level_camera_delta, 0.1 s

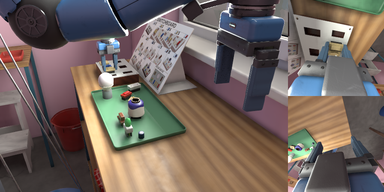R 156 177 361, 0 100 0, 17 0 -99, 94. L -168 386 1033, 0 100 0, -93 0 -36, 44. Base. Camera 457, -1 46 89, 100 2 0

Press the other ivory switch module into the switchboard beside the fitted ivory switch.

R500500500 L500506500500500500490 B500500500
